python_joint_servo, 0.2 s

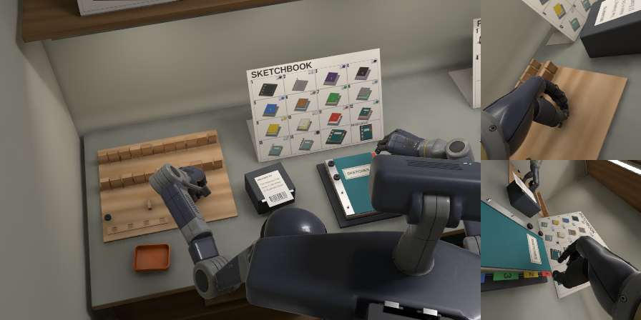R joints 2 49 -19 42 78 -61 -98, 659 27 97, 38 41 -83, 4 89 45, 9, tips 15 30 124, 15 64 126, 6 44 74, -10 40 66, -21 39 60. L joints 76 41 -38 61 54 -73 -56, 450 558 24, 0 0 -100, -99 17 0, 14, tips 15 -32 124, 24 -60 126, 6 -61 125, -10 -41 65, -21 -39 58. Torso joints 602. Base. Camera -494 141 1422, 61 18 -77, 23 -97 -4
right.servo_j([0.030, 0.850, -0.330, 0.728, 1.368, -1.058, -1.718])
right.gripper.move(0.009)
right.move_thumb(0.015, 0.030, 0.124)
right.move_index(0.015, 0.064, 0.126)
right.move_middle(0.006, 0.044, 0.074)
right.move_ring(-0.010, 0.040, 0.066)
right.move_little(-0.021, 0.039, 0.060)
left.servo_j([1.319, 0.723, -0.661, 1.065, 0.946, -1.274, -0.975])
left.gripper.move(0.014)
left.move_thumb(0.015, -0.032, 0.124)
left.move_index(0.024, -0.060, 0.126)
left.move_middle(0.006, -0.061, 0.125)
left.move_ring(-0.010, -0.041, 0.065)
left.move_little(-0.021, -0.039, 0.058)
torso.move(0.602)
base.move(0.000, 0.000, 0.000)

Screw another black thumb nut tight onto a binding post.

right.move_index(0.016, 0.064, 0.126)
left.gripper.move(0.000)
left.move_thumb(0.016, -0.042, 0.122)
left.move_index(0.023, -0.053, 0.124)
left.move_middle(0.006, -0.055, 0.123)
left.move_ring(-0.010, -0.041, 0.062)
left.move_little(-0.021, -0.039, 0.057)
